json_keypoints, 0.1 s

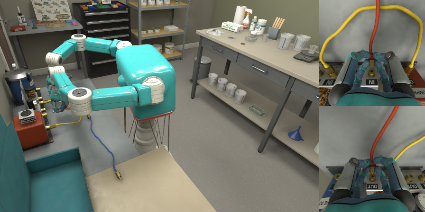R 526 -174 57, 20 5 -98, 55 82 15, 13, tips 0 -9 121, 12 0 122, 0 17 122, -15 0 121. L 497 7 57, 14 3 -99, -82 57 -9, 13, tips 0 11 122, 11 0 122, 0 -16 122, -16 0 122. Base. Camera 352 1062 768, -31 -75 -58, -93 35 5
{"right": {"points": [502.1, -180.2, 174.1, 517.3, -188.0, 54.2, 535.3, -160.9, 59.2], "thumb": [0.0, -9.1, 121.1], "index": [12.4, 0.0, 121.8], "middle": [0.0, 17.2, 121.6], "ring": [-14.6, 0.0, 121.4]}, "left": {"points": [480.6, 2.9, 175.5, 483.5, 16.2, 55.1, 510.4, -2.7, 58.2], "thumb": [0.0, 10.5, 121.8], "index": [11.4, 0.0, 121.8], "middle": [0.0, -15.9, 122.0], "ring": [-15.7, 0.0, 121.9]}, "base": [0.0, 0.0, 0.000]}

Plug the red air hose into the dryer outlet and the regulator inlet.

{"right": {"points": [516.4, -177.4, 167.5, 536.4, -179.2, 48.8, 547.3, -162.7, 52.1], "thumb": [0.0, 20.3, 95.9], "index": [-27.6, 0.0, 81.3], "middle": [0.0, -23.7, 84.2], "ring": [24.6, 0.0, 84.2]}, "left": {"points": [495.7, 5.0, 170.4, 504.2, 14.6, 50.6, 520.5, 3.1, 52.6], "thumb": [0.0, -19.5, 95.6], "index": [-28.3, 0.0, 80.5], "middle": [0.0, 25.5, 81.9], "ring": [24.8, 0.0, 83.1]}, "base": [0.2, 0.0, 0.000]}
